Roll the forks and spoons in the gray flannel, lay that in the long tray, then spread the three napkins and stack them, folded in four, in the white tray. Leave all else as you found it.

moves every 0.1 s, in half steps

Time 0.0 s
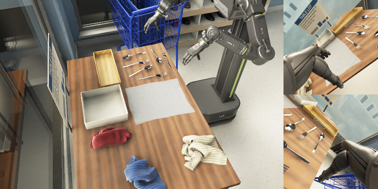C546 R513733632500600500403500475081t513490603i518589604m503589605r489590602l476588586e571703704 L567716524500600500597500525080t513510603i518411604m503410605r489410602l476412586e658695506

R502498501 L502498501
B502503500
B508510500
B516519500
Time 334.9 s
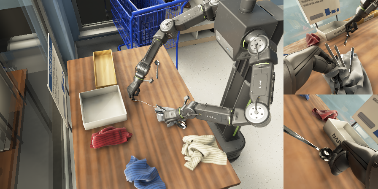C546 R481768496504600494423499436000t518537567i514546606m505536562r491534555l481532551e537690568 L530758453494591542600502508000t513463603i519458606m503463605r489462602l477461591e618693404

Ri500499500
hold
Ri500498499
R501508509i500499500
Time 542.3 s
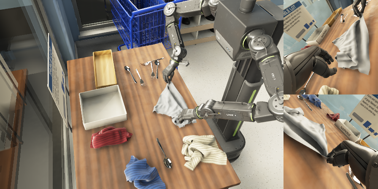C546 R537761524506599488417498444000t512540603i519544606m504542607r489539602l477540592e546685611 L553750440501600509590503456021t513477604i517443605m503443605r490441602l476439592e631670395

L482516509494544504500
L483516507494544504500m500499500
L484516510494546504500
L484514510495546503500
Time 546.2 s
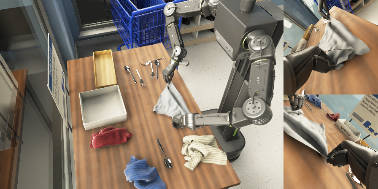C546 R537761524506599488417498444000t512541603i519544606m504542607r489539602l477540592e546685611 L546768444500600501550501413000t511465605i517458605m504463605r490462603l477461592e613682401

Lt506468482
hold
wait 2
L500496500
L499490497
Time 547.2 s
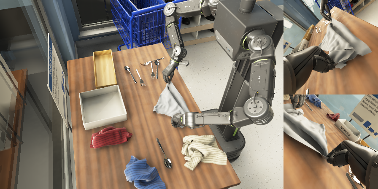C546 R537761524506599488417498444000t512541603i519544606m504542607r489539602l477540592e546685611 L545764443500600501550501413000t512463604i518458606m503463605r490462603l477461592e613681400

L486462491502498501500
R503498503500498500500 L482466490503494499500
R504496506498496499500 L475470486504486495500
R506494508499494497500 L470474482507478492500
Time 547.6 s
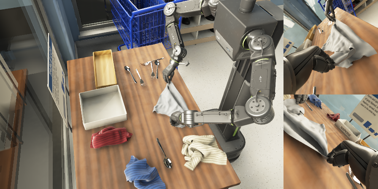C546 R538760525507599488418498443000t512541603i519544606m504542607r489539602l477540592e546685612 L542758441500600502553502415000t512463604i518458606m503463605r490462603l477461592e613679399

R506492508499494497500 L463478477507472492500
R508492509499494497500 L459480476509468492500
R507492511498494499500 L458482476509466490500
R507492511496494499500 L459482478509466490500e477492505
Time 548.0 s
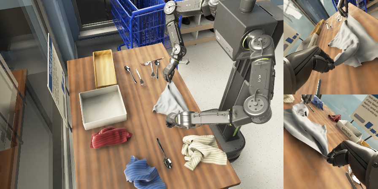C546 R539759526508599487420499440000t512541603i519544606m504542607r489539602l477540592e547683614 L536755437505600508567503425000t512462604i518458606m503463605r490462603l477461592e611678400

R507492511496494499500 L461482479508468490500
R508494509496494499500 L463482477507468492500
R506496508498494499500 L470486482506474494500
R504496506 L479490487504482495500
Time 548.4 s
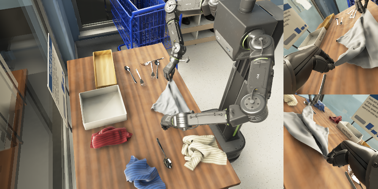C546 R539758527509599486422498437000t512541603i519544606m504542607r489539602l477540592e548682616 L529753433509599514579502439000t512462604i518458606m503463605r490462603l477461592e608677400

L489494494503490499500
hold
L500498500
hold
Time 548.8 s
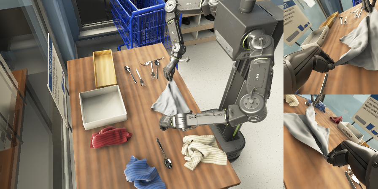C546 R540758528510599486423498437000t512541603i519544606m504542607r489539602l477540592e548681616 L528752433509598515582502442000t512462604i518458606m503463605r490462603l477461592e607677401

hold
hold
hold
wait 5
L497498501
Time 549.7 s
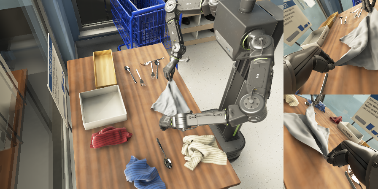C546 R540758527510599486423498437000t512541603i519544606m504542607r489539602l477540592e548681616 L528752433509598515582502442000t512462604i518458606m503463605r490462603l477461592e607677401

R504498501500498500500 L492498499500498500500
R506498502 L484496497
R505498504 L476494496500496500500
R505498504500498500500 L470494496500496500500
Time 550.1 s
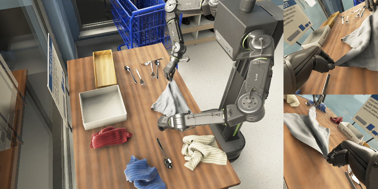C546 R540758528510599486423498436000t512541603i519544606m504542607r489539602l477540592e548681616 L525752432509598516582502443000t512462604i518458606m503463605r490462603l477461592e606677401

R507498504 L468494496500496500500
R507496504500496500500 L466494495500496500500
R507496504 L466494493498494499500
R507496504 L466492493
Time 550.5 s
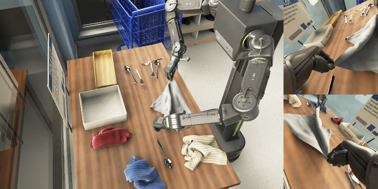C546 R541757528510599486424498435000t512541603i519544606m504542607r489539602l477540592e548681617 L519751431509598516584501445000t512462604i518458606m503463605r490462603l477461592e601678404

R507496504500498500500 L466492493499494502500
R507496504 L464492494
R507496504500496500500 L466494493499494502500
R508498502 L466494495
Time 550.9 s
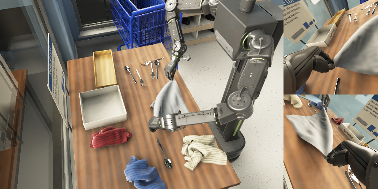C546 R542757529510599486425499434000t512541603i519544606m504542607r489539602l477540592e549680618 L513750430508598516585502448000t512462604i518458606m503463605r490462603l477461592e597679406

R508498502 L468494494498494499500
R508498502500498500500 L474494496
L482496496
hold
